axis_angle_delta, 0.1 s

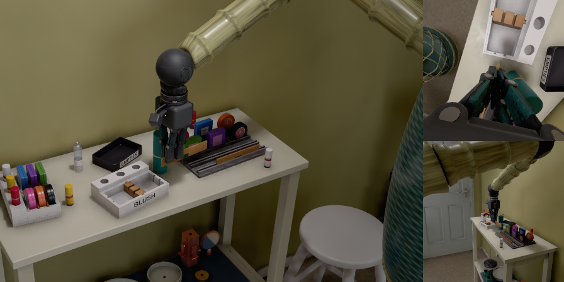R 725 19 90, -1 0 -100, 95 -32 0, 3. Base. Camera -5 1143 953, 41 -75 -52, -85 -52 6

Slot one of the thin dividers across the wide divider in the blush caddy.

position: 1.1 5.2 0.0; rotation: 0.01 0.01 1.00 1.5; gripper: 0.0
base: 0.0 0.0 0.0
